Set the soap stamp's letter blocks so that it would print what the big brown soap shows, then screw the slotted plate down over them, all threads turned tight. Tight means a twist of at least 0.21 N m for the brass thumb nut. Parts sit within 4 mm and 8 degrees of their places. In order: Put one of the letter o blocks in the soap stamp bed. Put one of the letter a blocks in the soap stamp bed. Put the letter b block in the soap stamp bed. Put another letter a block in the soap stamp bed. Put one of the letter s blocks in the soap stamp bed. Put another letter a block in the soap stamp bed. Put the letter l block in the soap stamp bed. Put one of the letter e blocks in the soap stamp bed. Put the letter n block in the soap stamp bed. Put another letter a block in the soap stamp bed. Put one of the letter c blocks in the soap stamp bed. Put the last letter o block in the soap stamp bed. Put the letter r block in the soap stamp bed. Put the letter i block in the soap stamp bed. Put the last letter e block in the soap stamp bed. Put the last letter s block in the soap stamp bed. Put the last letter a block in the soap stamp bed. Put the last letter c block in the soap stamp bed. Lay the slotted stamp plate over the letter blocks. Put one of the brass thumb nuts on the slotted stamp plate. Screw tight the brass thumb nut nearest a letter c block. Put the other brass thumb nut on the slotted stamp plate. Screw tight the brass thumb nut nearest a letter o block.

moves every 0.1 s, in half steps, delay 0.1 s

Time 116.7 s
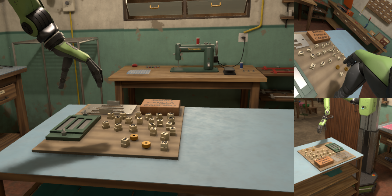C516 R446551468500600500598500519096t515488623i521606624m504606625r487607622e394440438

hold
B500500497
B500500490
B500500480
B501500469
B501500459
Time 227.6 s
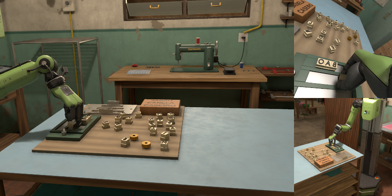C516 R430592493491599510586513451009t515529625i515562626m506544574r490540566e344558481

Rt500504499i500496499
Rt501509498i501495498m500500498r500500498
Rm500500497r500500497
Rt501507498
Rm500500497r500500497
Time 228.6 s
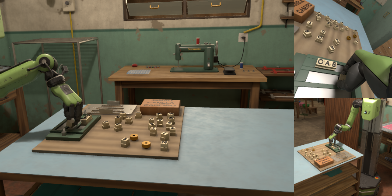C516 R431588493491599510584513448008t515530624i516561626m506544569r490541561e346558481

R570476455500524490500
R589490442499524488500
R591498440499518486500
R574514450499510488500
R550528464500502492500
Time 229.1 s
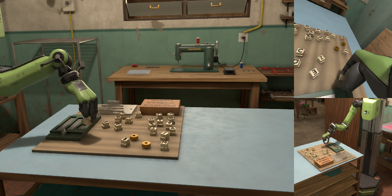C516 R452586480502599510575505434008t515530625i516561626m506543568r490541561e360554477

R525538481500498496500
R508538492500494498500
R500526498
hold
hold
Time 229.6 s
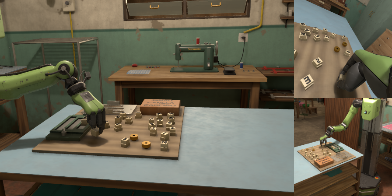C516 R455593478504599510576504436008t515530625i516561626m506543568r490541561e361554477

hold
R498512500496490496500
R498524502490478496500
R500522504482464505500
R502508506475456511500
R504504506471452513500
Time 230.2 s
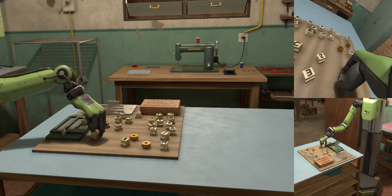C516 R455596478501600501587499452008t515529625i516560626m506543568r490541561e360554478

R502506506469448512500
R500504506468448508500
R498504506470448505500
R498506506468448504500
R496506506468448500500
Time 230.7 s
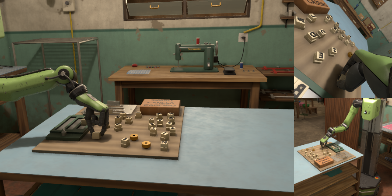C516 R455597478501595470600499501008t515529625i516560626m506543568r490541561e358555480

R494506506468450496500
R494506506468450494500
R494508504465452490500
R492508502465452486500
R492508502465454482500t502507499i500496499
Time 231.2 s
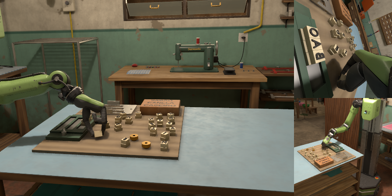C516 R455597478524583450591499541008t514529625i516560626m506543568r490541561e349557479

R492508502467458482500
R494506500479474487500
hold
hold
R502504500500500500500t501504499i501496499
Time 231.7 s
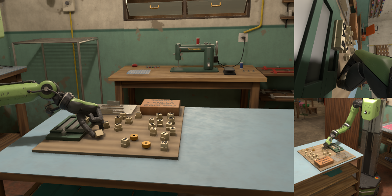C516 R454597479545569444578500562007t515530625i515561626m506543568r490541561e343557477

Rt500502500i500499500
Rt500499500i500501500
R500502500t500498500i499502500
R500496500500500500500t500497500i499503500
R500488500t500496500i499505500
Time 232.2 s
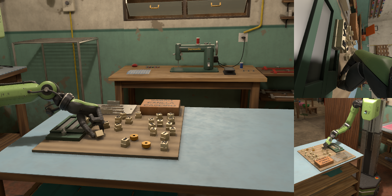C516 R454598478545569444578500562010t515528625i515563626m506543568r490541561e343557477

R500476502t500494499i500509499m500500502r500499502
R500468502498500498500t500496499i500507499m500500504r500499504
R500454500500504500500m500500505r500499504
R502446498504510504500i500501500m500500502r500500503
R508450496519528511500m500500502
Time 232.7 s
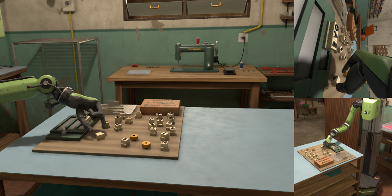C516 R454589479544569443580500561020t515523624i515571625m506543572r490540564e345556475

R512466493533548518500r500500501
R514484491539556520500
R512502491539556516500
R506524494528538509500
R502536496516518503500
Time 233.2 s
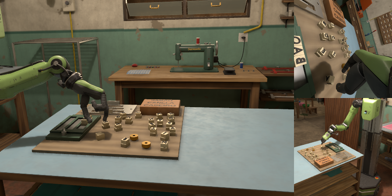C516 R456585477510589455598500522020t515523624i515572625m506543573r490540566e358555478

R500528496506506502500i500499500
R500510498
hold
hold
R498502500482474495500
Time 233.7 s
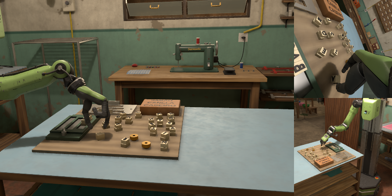C516 R456590477507591458599500517020t515523624i515571625m506543573r490540566e358555478

R496508500465448488500
R494514500457440482500
R494520498461446480500
R496534498475466487500
R498542500492486494500
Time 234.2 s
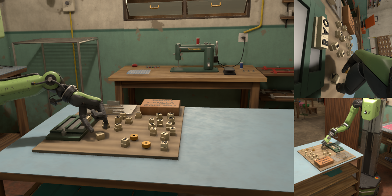C516 R456594476540572443582500557020t515523624i515571625m506543573r490540566e346556476

R500528502
R500510502500500500500
hold
hold
Rt500503500i500496500
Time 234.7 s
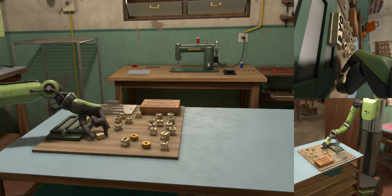C516 R456597476541571443581500558020t515523624i515571625m506543573r490540566e346556477

Rt500504500i500495500
Ri500495500
Rt500503500i500495500
Rt500503500i500495500
Rt500503500i500495500m500500501
Rt500503500i500494500
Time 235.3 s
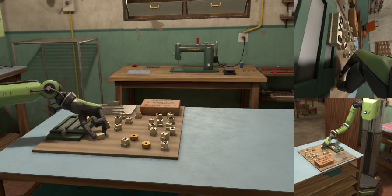C516 R456597476541571443581500558010t515528624i515563626m506543574r490540566e346556477

Rt500504500i500494500
Rt500502500i500497499
Rt501504499i501496498m500500498r500500498
Rt501507499i501494498m500500497r500500497
Rm500500497
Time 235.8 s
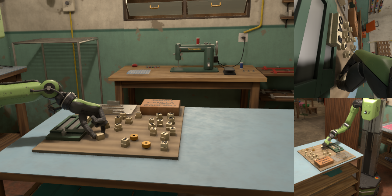C516 R456597476541571443581500558008t515529624i516560626m506543573r490540565e346556477

Ri501494499m500500497r500501497
hold
Rm500500497
R500498500
R502482500504508504500
R504466500512520507500
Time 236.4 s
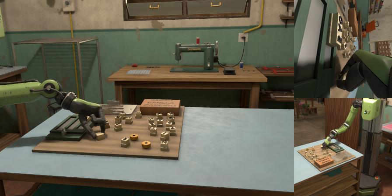C516 R456596476539573443582500557008t515529625i516560626m506543568r490541561e347556476

R510468500525536513500
R512484497535548516500
R514492495541556516500
R512494495541560512500
R508494494540560506500
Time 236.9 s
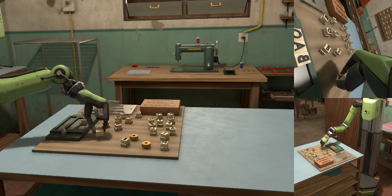C516 R458592476507591459599500516008t515529625i516560626m506543568r490541561e359555479

R506496494538560500500
R506496492538562496500
R506498492538562492500
R504498492535562488500
R502500494535560484500
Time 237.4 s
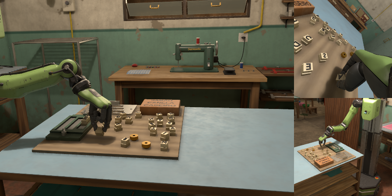C516 R459592476498600493592499460008t515529625i516560626m506543568r490541561e364553478

R498502494535558478500
R496504494535554472500
R498508494531542473500
R498514496523528477500
R498512498513514487500
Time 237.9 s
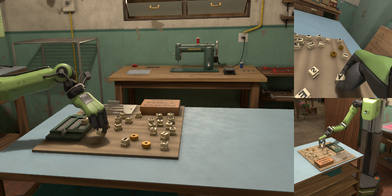C516 R459594475521596518567499426008t515529625i516560626m506543568r490541561e358553475

R498508498
R496504496500502498500
R494504494500502500500
R494504494
R494504496
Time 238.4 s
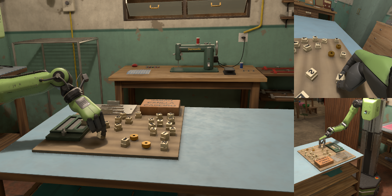C516 R458595474524595520565500424008t515529625i516560626m506543568r490541561e356553474

R496504496
R498502498500502500500
R498502498
R500502500500500500500
R500502500
